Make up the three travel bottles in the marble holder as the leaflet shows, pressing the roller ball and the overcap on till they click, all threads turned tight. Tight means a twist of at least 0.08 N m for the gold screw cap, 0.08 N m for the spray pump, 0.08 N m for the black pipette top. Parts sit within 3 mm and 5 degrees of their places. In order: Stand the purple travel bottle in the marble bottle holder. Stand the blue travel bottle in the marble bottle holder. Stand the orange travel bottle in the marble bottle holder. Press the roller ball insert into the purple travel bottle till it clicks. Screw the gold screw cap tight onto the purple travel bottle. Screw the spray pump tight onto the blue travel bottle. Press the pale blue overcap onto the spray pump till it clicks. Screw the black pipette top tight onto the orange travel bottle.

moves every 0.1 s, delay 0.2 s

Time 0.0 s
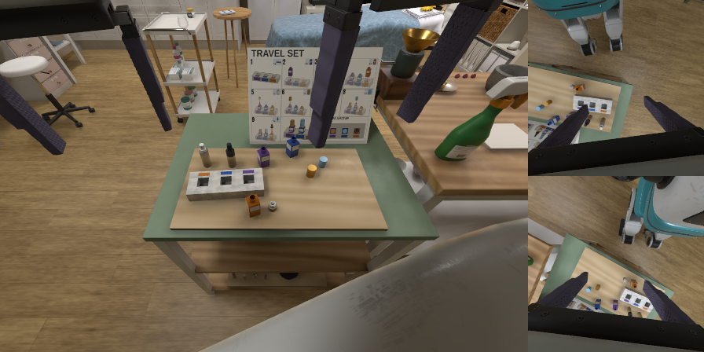C550 R532541305500600500406500465128e602477277 L448547309500600500406500465128e400492253 E479550

hold
B500500496
B502500487
B504500475
B505500462
R501500500 L501500501 B506500451
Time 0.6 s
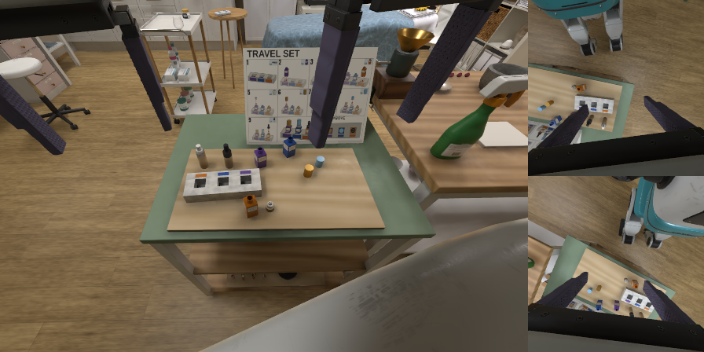C550 R532541305500600501406500465128e602477278 L448547309500600500406500465128e400492252 E479550

B508499442
R501500500 B509499434
B510499429
L501500500 B510500426
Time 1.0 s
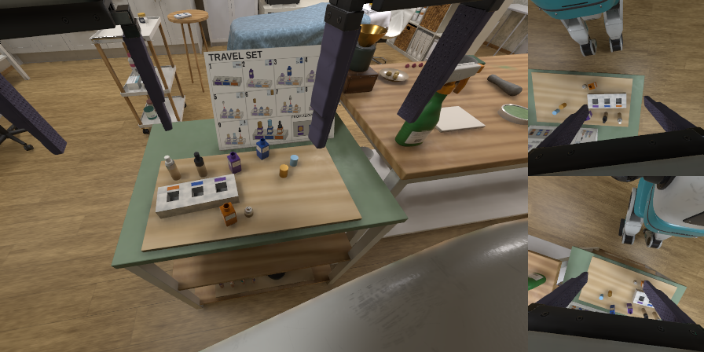C550 R533541305500600501406500465128e601477279 L448547310500600500406500465128e399492250 E479550

B510500424
B509499425
B509499430
L500500500 B509499436
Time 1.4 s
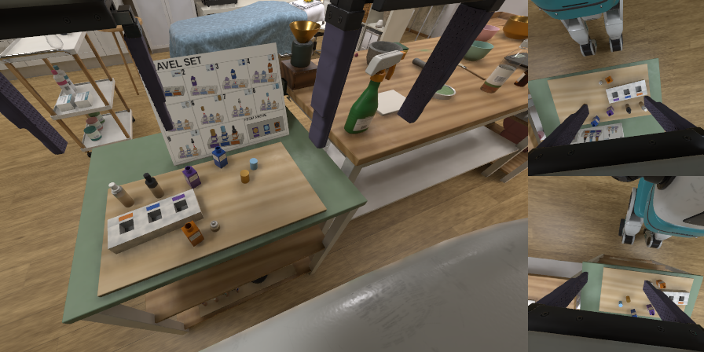C550 R533541305500600500406500465128e601477279 L448547310500600500406500465128e399492250 E479550

B508500443
B506500452
B505500464
L499500499 B503500476
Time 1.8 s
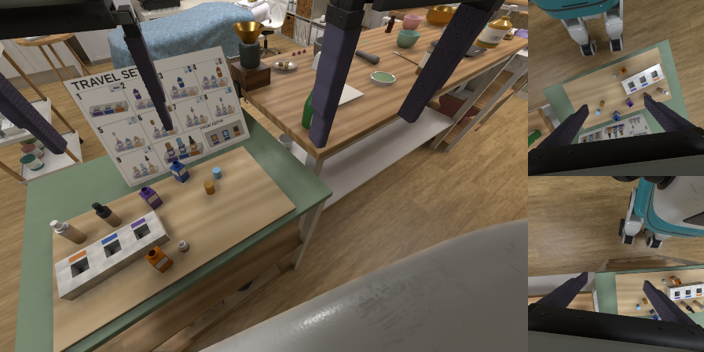C550 R533541305500600500406500465128e601477278 L448547310500600500406500465128e400492251 E479550

R499500500 B501500488
hold
R499500500
hold
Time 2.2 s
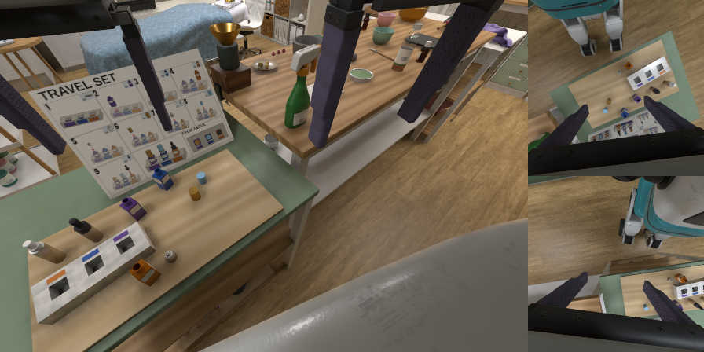C550 R532541305500600500406500465128e602477277 L448547309500600500406500465128e400492253 E479550

L500500500
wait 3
E504500
E522499
E553497
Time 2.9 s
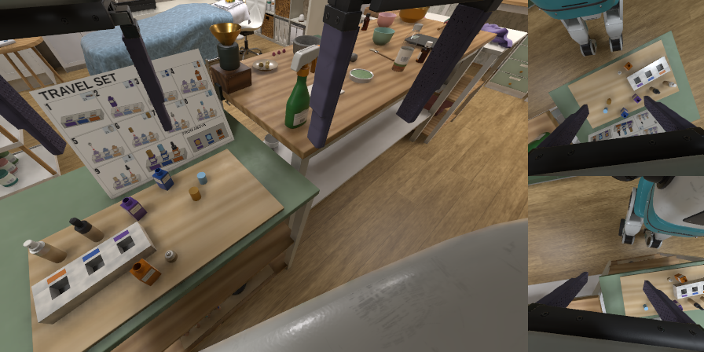C550 R532541305500600500406500465128e602477277 L448547309500600500406500465128e400492253 E479550

E587496
E613494
E626494
E622494
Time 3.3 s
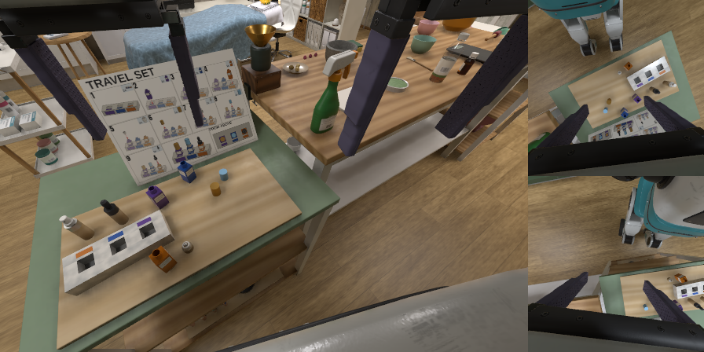C550 R545541298500600500401500483128e608477258 L463548317500600500401500483128e405492271 E490550

E603495
E570497
hold
hold
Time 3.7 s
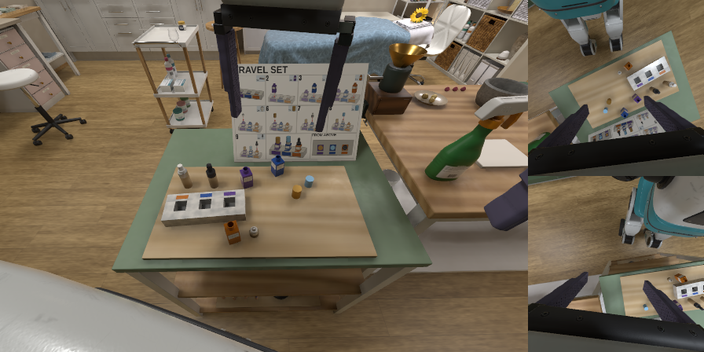C548 R572542266500600500406500534128e607478200 L511548324500600500406500534128e437492312 E520548

hold
hold
hold
hold
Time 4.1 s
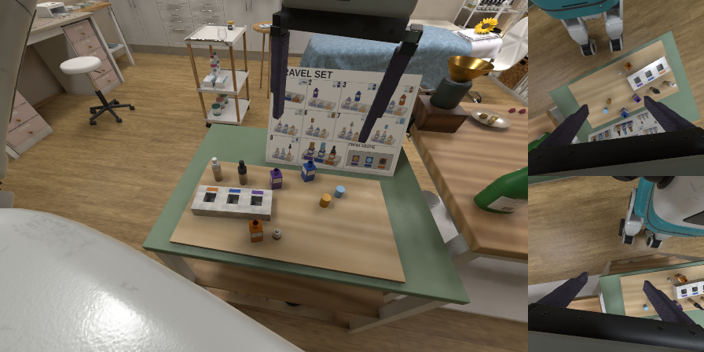C548 R576542256500600500411500546128e602478186 L522548322500600500411500546128e448493320 E527548

L500501501500500500460
L498507505500497500460
L495516510500493500460
L492531519500488500500
L489543527500484500460
L486550532500481500460e487520511
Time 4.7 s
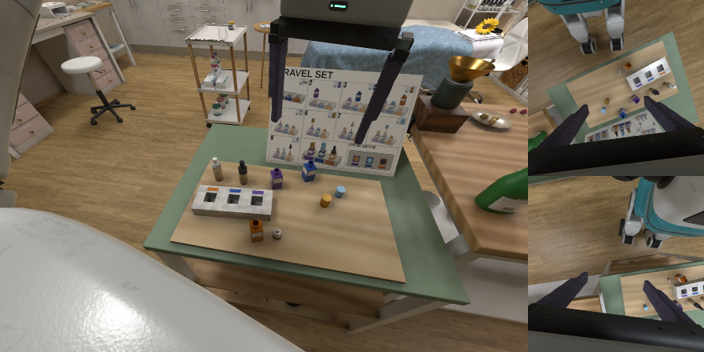C548 R576542256500600500411500546128e602478186 L521552324500600500409500542120e447494321 E527548

L485552533500480500464e488520510
L486552533500479500500e490522509
L486552533500480500500e493523509
L487552530501482500500
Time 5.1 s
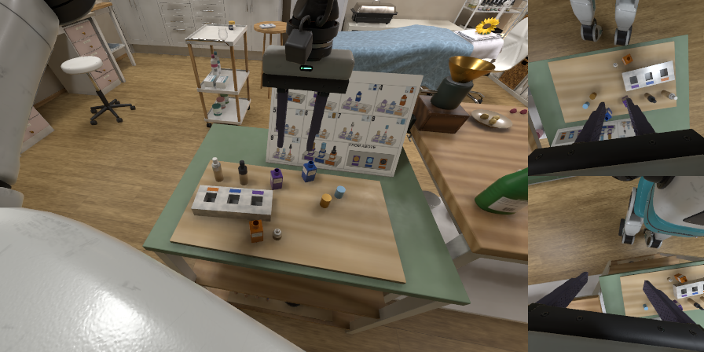C548 R576542256500600500411500546128e602478186 L516573337500600500401500515044e442503326 E527548

L489549525501485500500
L494537515501490500500
L498524507
L499512502
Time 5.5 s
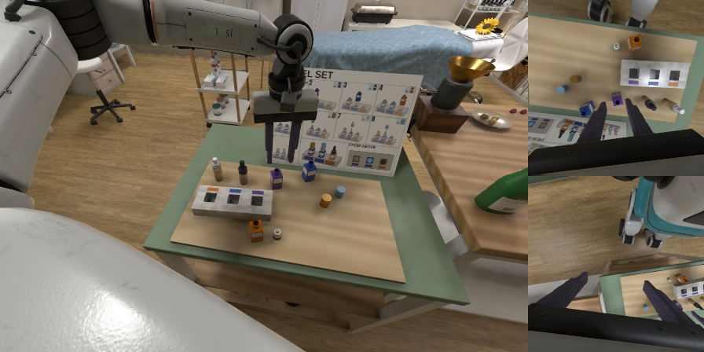C548 R576542256500600500411500546128e602478186 L510595350499600499401499488044e440513329 E527548

L500504500500500499500
hold
L500499500500500500500
L500501500
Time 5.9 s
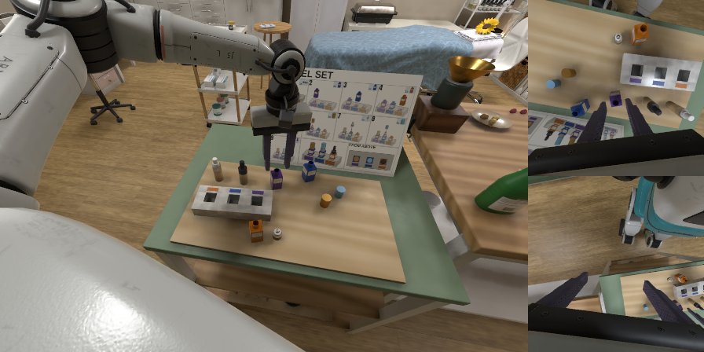C548 R576542256500600500411500546128e602478186 L510602352500600500401500484044e440517330 E527548

L500511500500499500500
L500523499
L500528500500499500500
L500526500500499500460e506509502
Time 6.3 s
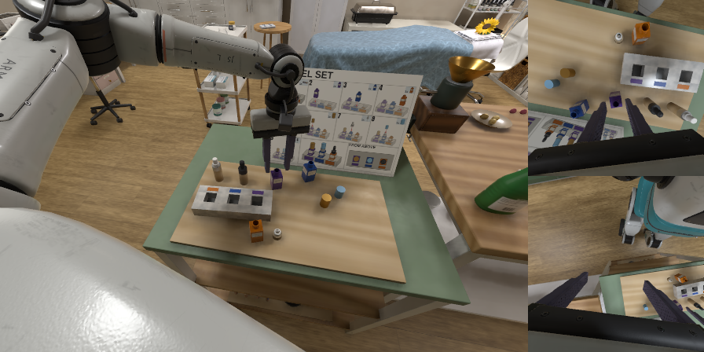C548 R576542256500600500411500546128e602478186 L510605352500600500401500483044e440518331 E527548

L500517500500499500460
L501506500500500500460
L500501500
L500500500500500500469
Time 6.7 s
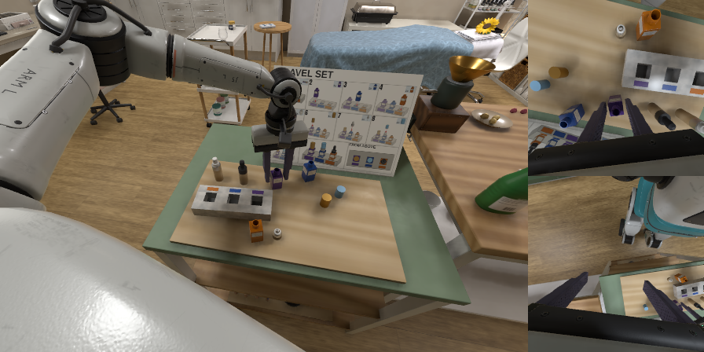C548 R576542256500600500411500546128e602478186 L510614352500600500402500482042e442522331 E527548

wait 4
L500494500
L499486499
L496475495500502500500
L493468489500504500500
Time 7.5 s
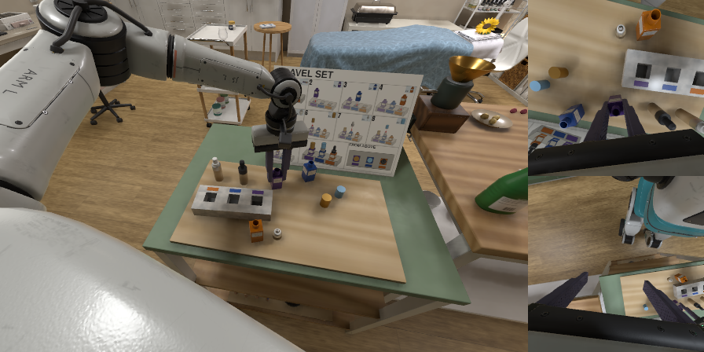C548 R576542256500600500411500546128e602478186 L510613352500600500402500482030e442521331 E527548

L486473479500508500500
L478484470500512500500
L475495465500514500500e471493493
L477501466499514500500e476497494
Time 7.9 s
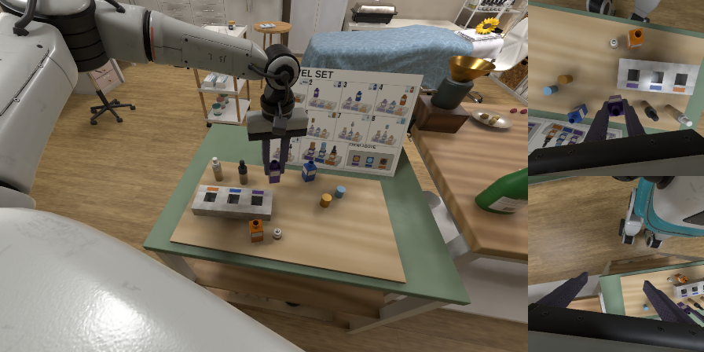C548 R576542256500600500411500546128e602478186 L506602347500600500401500489030e436516330 E527548

L483505475499510501500e484500496
L490506486499506501500
L496505494
hold
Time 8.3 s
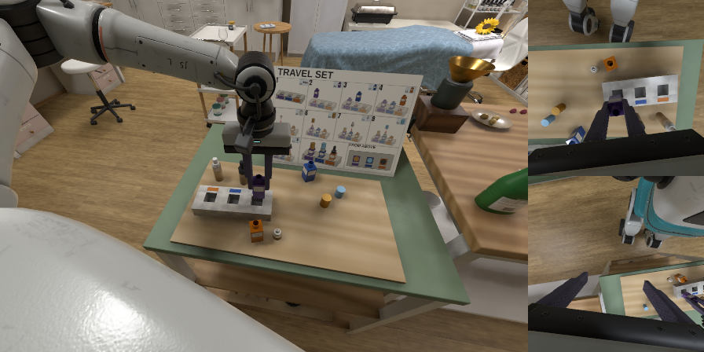C548 R576542256500600500411500546128e602478186 L497602333500600500400500508030e425514327 E527548

hold
hold
L500505501
L500510501
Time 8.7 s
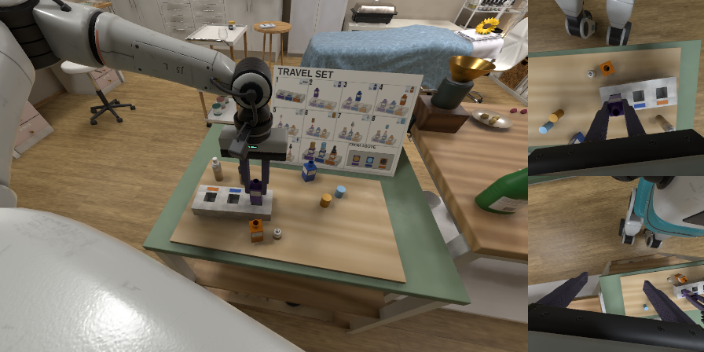C548 R576542256500600500411500546128e602478186 L496603332500600500401500510030e424514327 E527548

L500514500
L500516500
L499515500
L500512500500500500515
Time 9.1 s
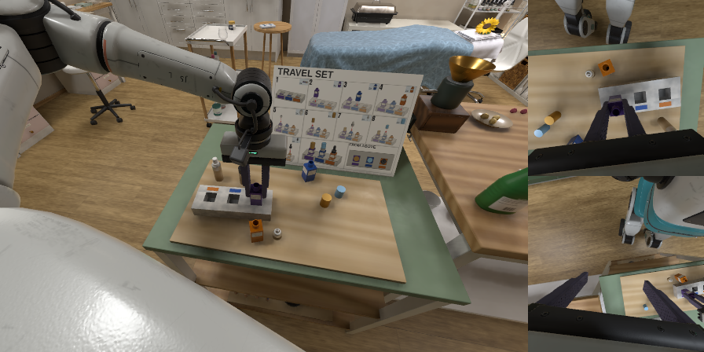C548 R576542256500600500411500546128e602478186 L496608332500600500400500510030e425516328 E527548

L500507500
hold
hold
hold
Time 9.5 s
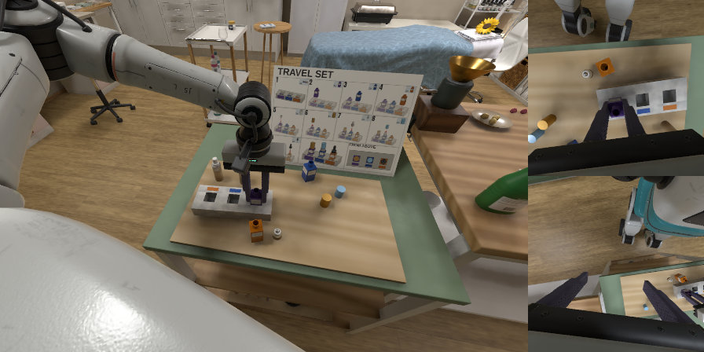C548 R576542256500600500411500546128e602478186 L496612332500600499400500510030e425519329 E527548

hold
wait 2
L500493500
L500483500
L501469501e495485495
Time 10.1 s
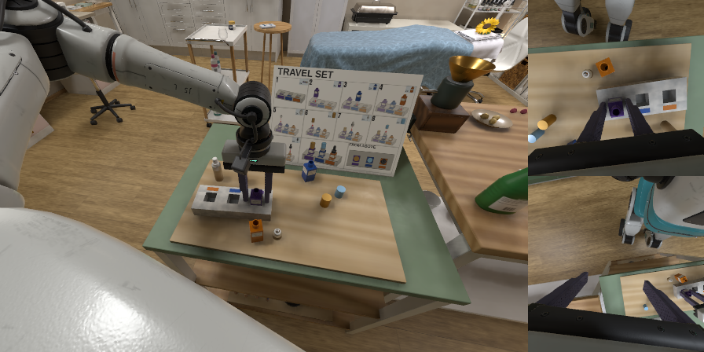C548 R576542256500600500411500546128e602478186 L496612332500600500400500510045e425519329 E527548

L504461503500499500500e497480494
L515465510500496500500
L527477519500492500500
L538491527500489500500
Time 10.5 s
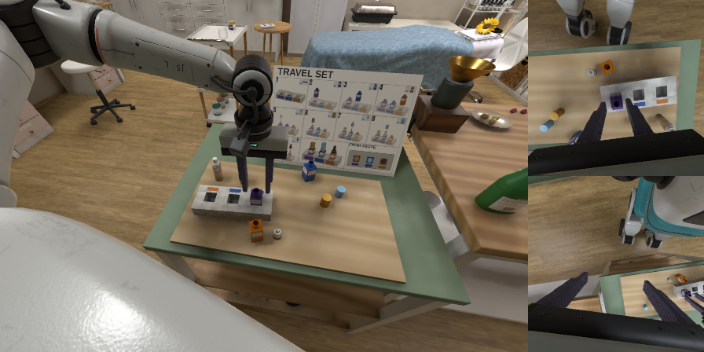C548 R576542256500600500411500546128e602478186 L496600333500600500400500509045e424513327 E527548

L545501531500487500500
L548506533500486500500
L548507534501486500500
L546508533501487500500
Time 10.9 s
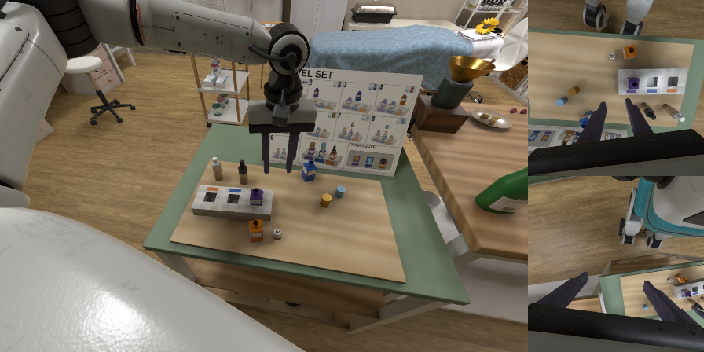C548 R576542256501600500411500546128e602478186 L512594343500600499400500494045e440512329 E527548

L541510529501489499500
L528512520502492499500
L514513511
L505509505501499499500
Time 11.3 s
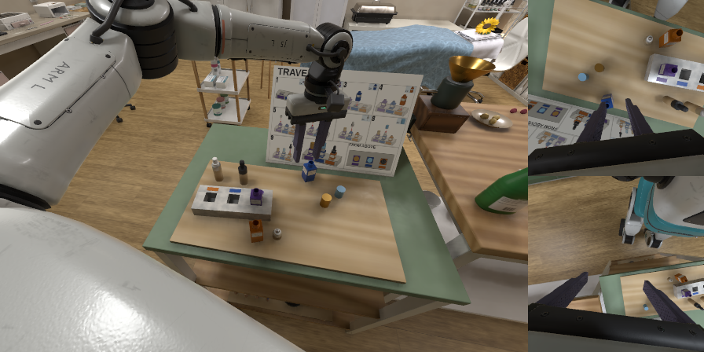C548 R576542256501600500411500546128e602478186 L532598356499600498403499475045e464519328 E527548

hold
hold
hold
L500512500e502502500
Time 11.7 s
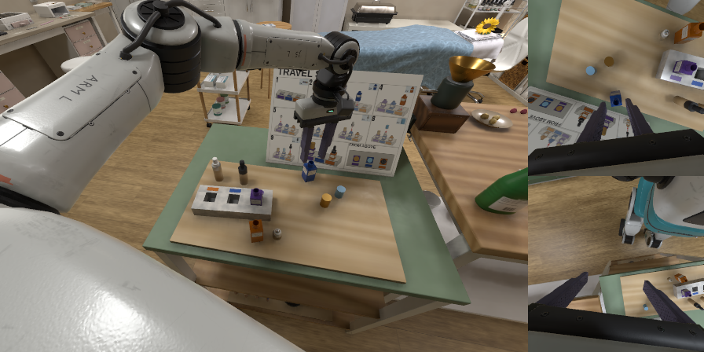C548 R576542256500600500411500546128e602478186 L535601359500600499404500471045e468522327 E527548

L500525500
L499531500
L499528501500499500460
L500518500500500500460
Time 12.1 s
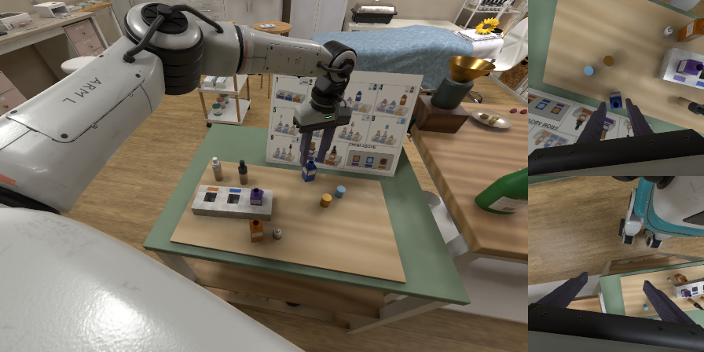C548 R576542256500600500411500546128e602478186 L536606359500600500404500472045e469524328 E527548

L500507500500500500460
L500501500
L500500500500500500461
hold
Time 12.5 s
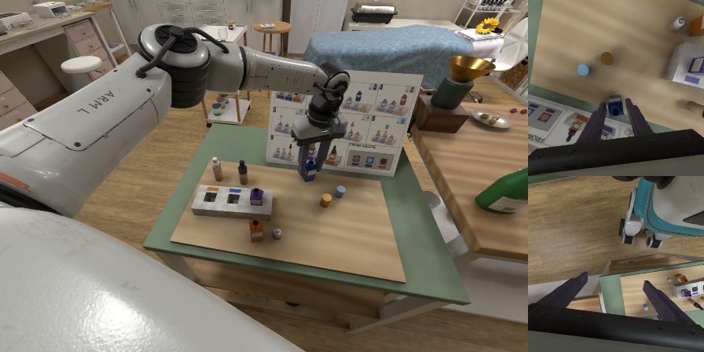C548 R576542256500600500411500546128e602478186 L535615359500600500404500471039e470528328 E527548

hold
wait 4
L497493499
L492486496500502500500
L479479490500505500500
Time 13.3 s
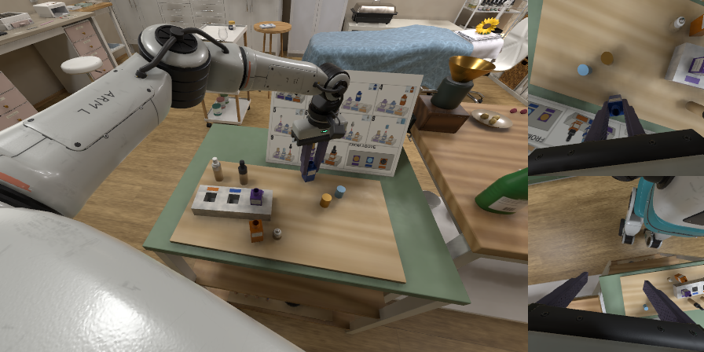C548 R576542256500600500411500546128e602478186 L535615359500600500404500471029e470528328 E527548

L464477483500507500500
L454476479500509500500
L450476477499510501500
L449476476499510501500e445481495
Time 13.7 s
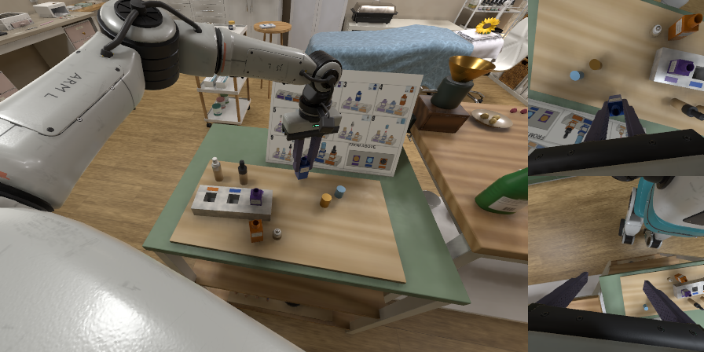C548 R576542256500600500411500546128e602478186 L526607355500600501403501477029e457521330 E527548

L448477476499510501500e446484491
L448477476499510501500e446488487
L449478476499510501500e447494484
L454486478499510501500e453500484
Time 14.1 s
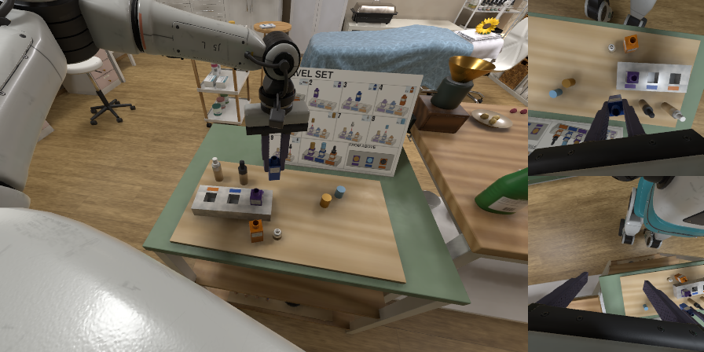C548 R576542256500600500411500546128e602478186 L504597345501600501400501492029e432512328 E527548

L461497482499508501500e461504485
L471516487499506501500
L482531492
L491531496500502501500
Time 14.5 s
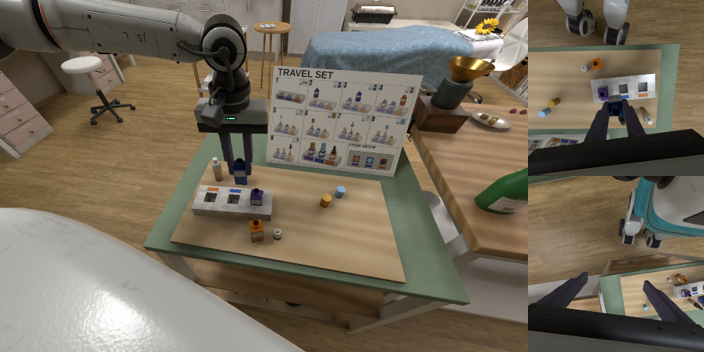C548 R576542256500600500411500546128e602478186 L485591336501600500400501506029e411512322 E527548

L497522499500501500500
L499511500
hold
hold
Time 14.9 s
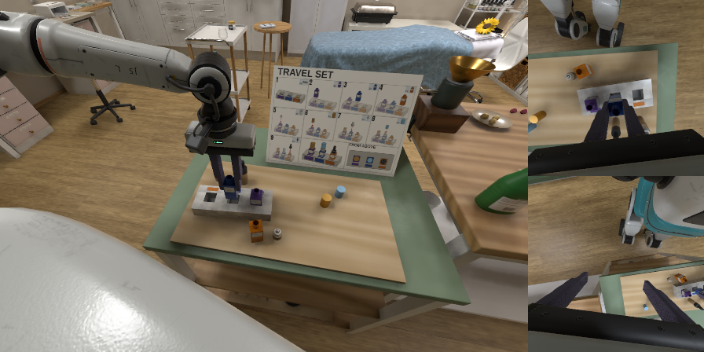C548 R576542256500600500411500546128e602478186 L480603334500600500401500510029e408517321 E527548

L500504500
L500510500
L501514499
L501515500
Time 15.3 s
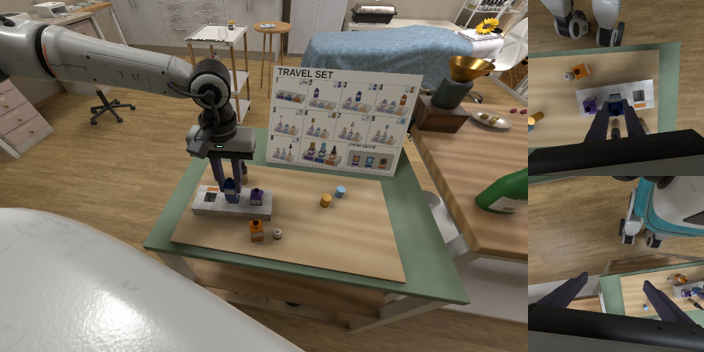C548 R576542256500600500411500546128e602478186 L480605334500600500401500510029e408518321 E527548

L500515500
L500513500500500500515
L500507500
hold
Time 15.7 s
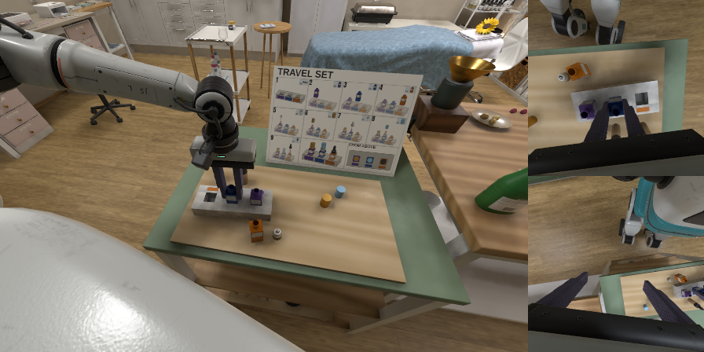C548 R576542256500600500411500546128e602478186 L480611334500600500400500510029e409520323 E527548

hold
hold
hold
L500493500
L500485500e498492497
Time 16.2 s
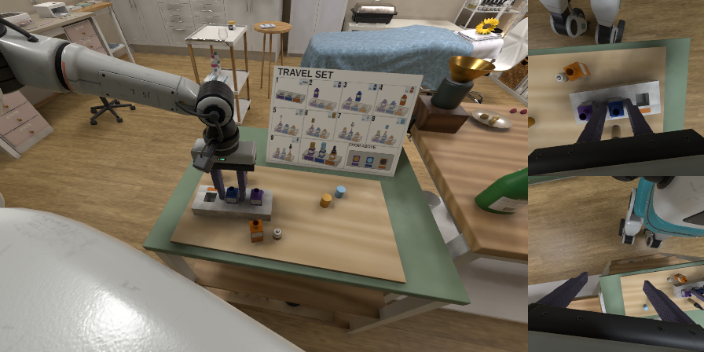C548 R576542256500600500411500546128e602478186 L480612334500600500400500510044e409521323 E527548

L500474499e496487495
L502466496500499500500
L510467486500495500500
L518475474500492500500
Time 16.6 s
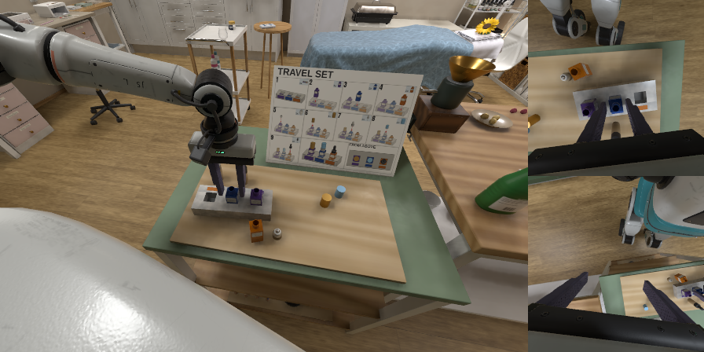C548 R576542256500600500411500546128e602478186 L480606333500600500401500510044e408518322 E527548

L525484464500489501500
L529492459499487501500e532481508
L526504463499488500500
L519514472500491499500
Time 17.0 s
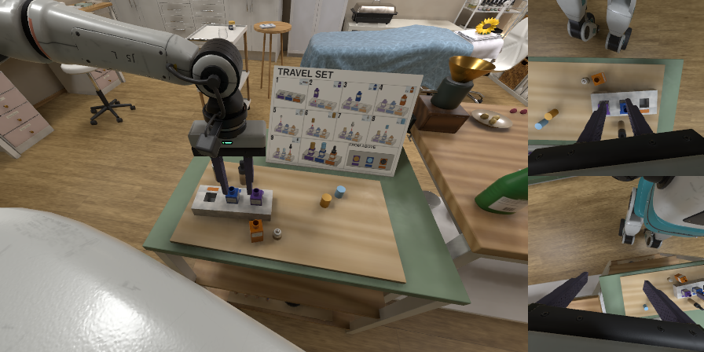C548 R576542256500600500411500546128e602478186 L487594323500600501400500499044e413512322 E527548

L511518483499495499500
L505516493
L501509499
L500503500
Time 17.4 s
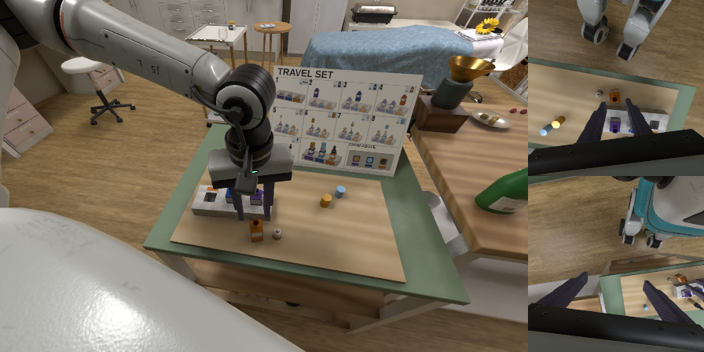C548 R576542256500600500411500546128e602478186 L495599311500600500401500485044e425509326 E527548

hold
hold
L500512500
L500525500
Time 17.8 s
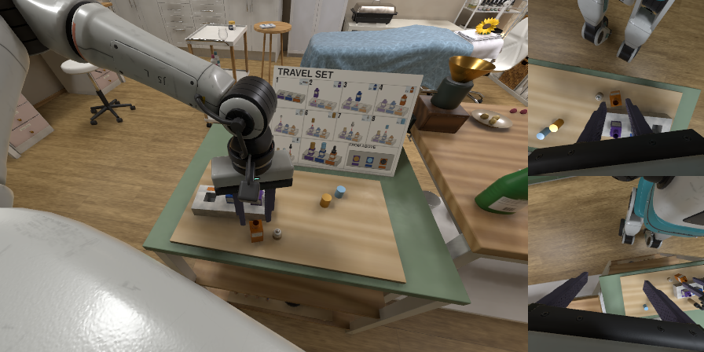C548 R576542256500600500411500546128e602478186 L496601310500600500401500485044e426510326 E527548

L500530501
L501528501501500500460e511509505
L500518500501500500460e507505503
L500507500500500500460
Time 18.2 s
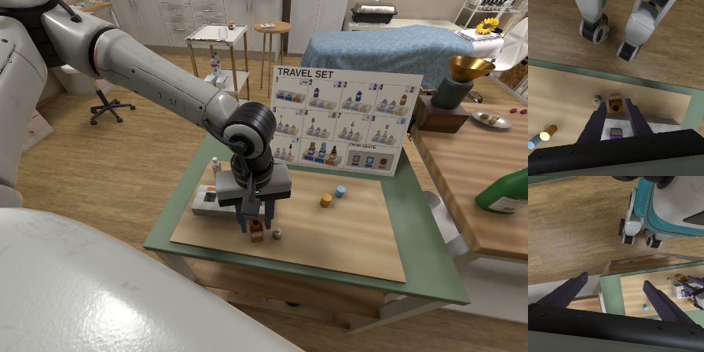C548 R576542256500600500411500546128e602478186 L496611310500600499401500485044e428514328 E527548

hold
L500500500500500500464
hold
hold
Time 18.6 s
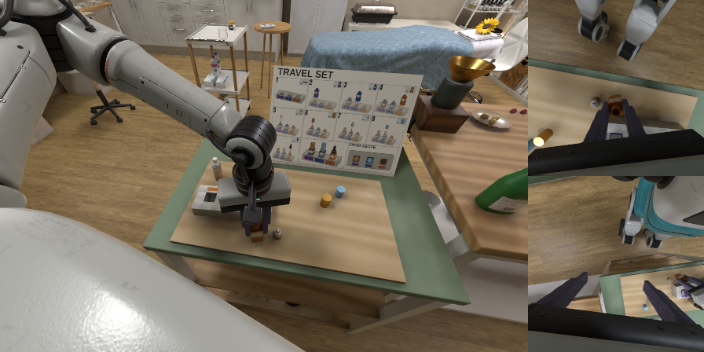C548 R576542256500600500411500546128e602478186 L496615310500600500401500485030e430516329 E527548

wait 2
L500492500
L498483501
L493470506500502500500
L484462512500504500500
L473464521500506500500
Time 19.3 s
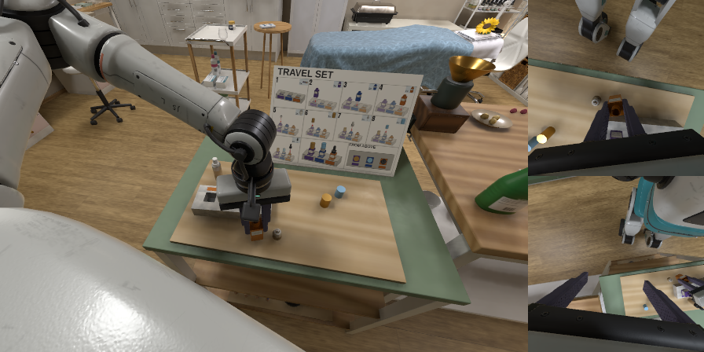C548 R576542256500600500411500546128e602478186 L495611310500600500401500485030e429514328 E527548

L463471528500508500500e453501480
L458475532500509501500e453505478
L457479533500509501500e459510478
L461488530500509501500e467513481
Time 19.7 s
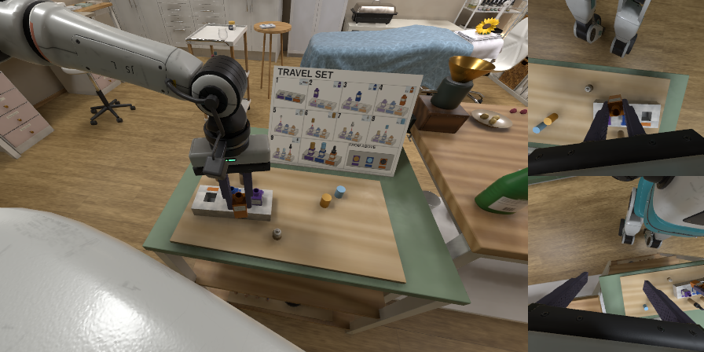C548 R576542256500600500411500546128e602478186 L485596319501600500400501494030e411512321 E527548

L467499526500508501500
L476517519501505501500
L485532512501503501500
L493531506
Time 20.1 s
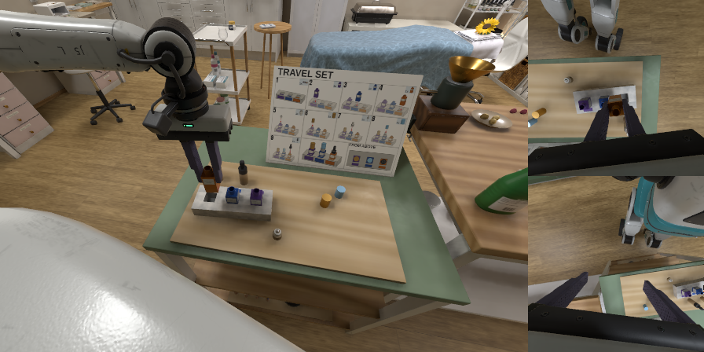C548 R576542256500600500411500546128e602478186 L468591332501600499400501507030e395518313 E527548

L497522502
L500510500
hold
L500500500
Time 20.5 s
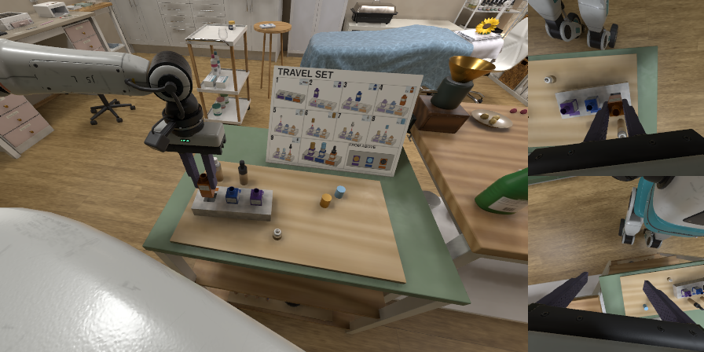C548 R576542256500600500411500546128e602478186 L464603335500600500401500510030e393523312 E527548

hold
L500501500
L500505500
L500510500
L500514500
